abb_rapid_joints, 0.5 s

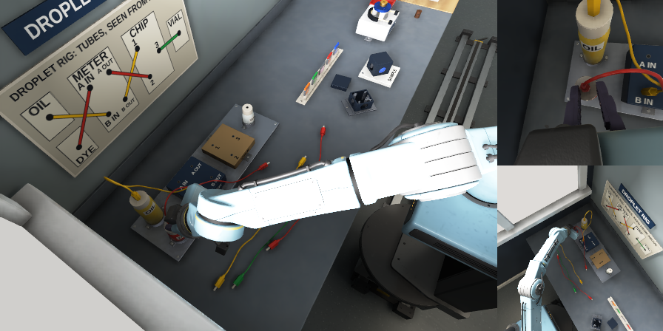R joints -58 61 -25 56 -12 32 30, 640 546 947, 66 22 -72, 31 -95 0, 22. Torso joints 495. Camera 351 620 1545, 32 -41 -85, -84 -54 -6
MoveAbsJ [-58.3,60.6,-25.0,56.0,-11.8,31.8,29.5], vmax, fine, tool0;
g_MoveTo 22.3;
Set_torso [495.1];

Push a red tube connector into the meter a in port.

MoveAbsJ [-60.5,56.5,-26.5,60.2,-15.4,38.2,25.2], vmax, fine, tool0;
